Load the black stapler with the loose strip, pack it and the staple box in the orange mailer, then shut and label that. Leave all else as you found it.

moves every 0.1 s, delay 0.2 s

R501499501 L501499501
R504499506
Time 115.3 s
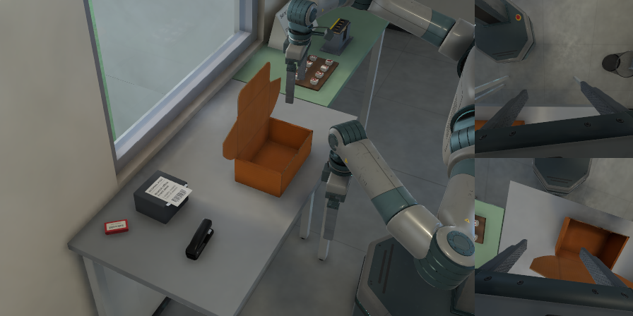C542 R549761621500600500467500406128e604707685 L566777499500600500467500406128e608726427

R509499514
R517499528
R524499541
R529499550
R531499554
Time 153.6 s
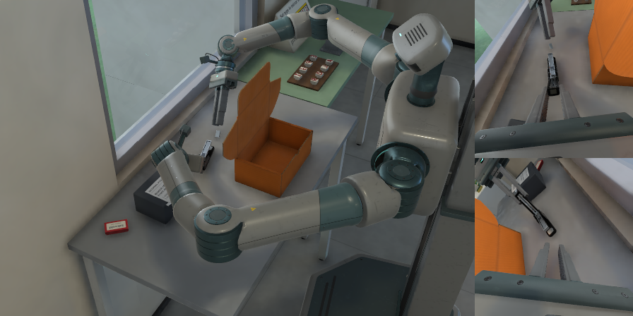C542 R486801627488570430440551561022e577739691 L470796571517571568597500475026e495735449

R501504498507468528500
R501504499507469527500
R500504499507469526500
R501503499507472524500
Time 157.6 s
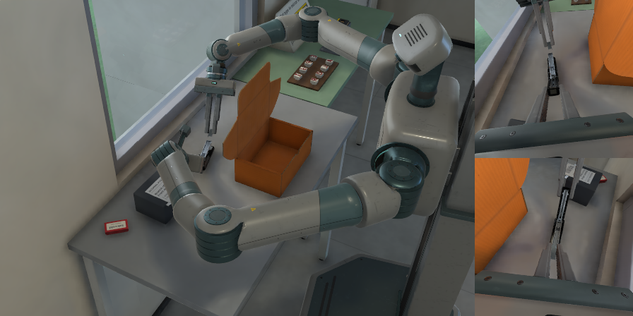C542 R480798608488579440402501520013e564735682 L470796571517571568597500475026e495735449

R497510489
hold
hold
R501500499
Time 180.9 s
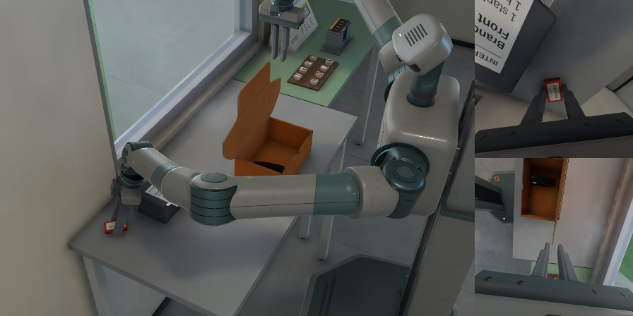C542 R535741635500600500412500547019e597693690 L417809521467594492524500403037e492722463

L541450498500506500500
L551451497500507500500
L559455499500507499500
L563460500500507499500e516473472
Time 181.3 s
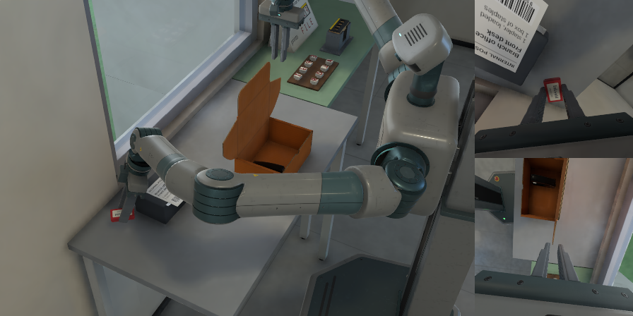C542 R536741635500600500412500547019e597693690 L427794521465594494519501402037e496713455

L567464503500508499500e515475477
L569468505500508499500e514477481
L571472509500508499500e512479486
L571476511500508499500e510481492
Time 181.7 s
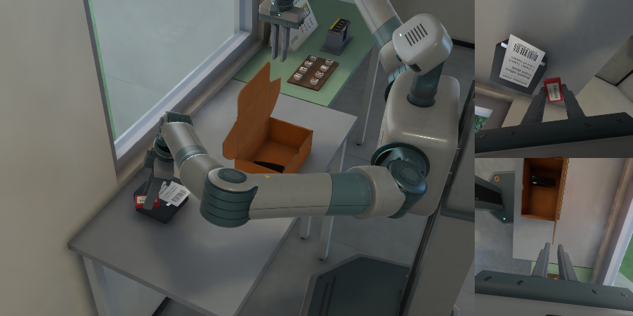C542 R536741635500600500412500547019e597693690 L447783522465594497510501401037e501704446

L572480515500508499500e508481499
L572484519499509499500e505481506
L572487523500509499500e503480514
L571490527499509499500e499481523
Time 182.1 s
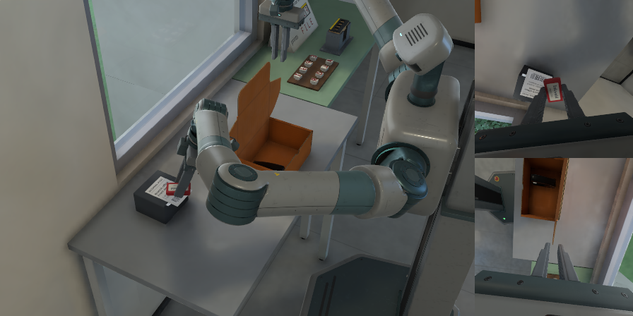C542 R536741635500600500412500547019e597693690 L472775528465594501500501400037e505698444

L569494531500509499500e497482531
L567496535500509499500
L565499540500510499500
L563501544500510499500
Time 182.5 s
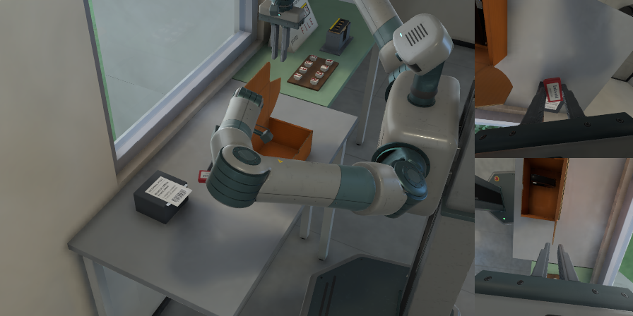C542 R536741635500600500412500547019e597693690 L490773536465594503492500400037e504691452

L560504547500510499500
L557505550500510499500e496488570
L554506553500510499500e499490574
L550506556500510500500e502492576
